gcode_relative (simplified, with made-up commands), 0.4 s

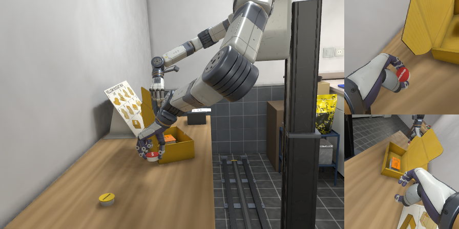R 516 -244 976, 0 0 -100, -17 99 0, 34, tips 15 23 124, 24 72 125, 6 71 125, -10 40 66, -21 39 59. L 422 249 893, 1 0 -100, -99 11 -1, 37, tips 15 -20 124, 24 -72 126, 6 -72 125, -10 -42 56, -22 -42 51. Base. Camera 109 1154 1275, 24 -94 -24, -97 -23 -7

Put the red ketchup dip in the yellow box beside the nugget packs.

T1 G91 G1 X0.0 Y0.0 Z0.0 A0.0 B0.0 C0.0 S34.3
T2 G91 G1 X-75.7 Y-45.0 Z25.5 A-0.1 B0.0 C7.5 S22.5
